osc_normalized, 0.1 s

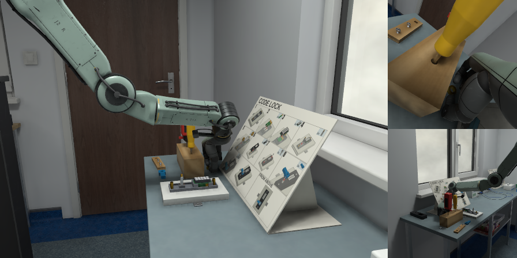R 490 392 -3, -1 3 -100, -37 93 3, 19, tips 22 30 128, 23 83 130, 8 52 89, -13 48 80. Base. Camera 624 -615 398, -18 95 -24, 98 19 -1

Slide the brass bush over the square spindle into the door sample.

[-0.003, 0.001, 0.001, 0.000, 0.000, 0.000, 0.71, 0.001, 0.020, 0.005, 0.001, -0.011, 0.005, 0.000, 0.000, 0.000, 0.000, 0.000, 0.000, 0.000, 0.000, 0.000]
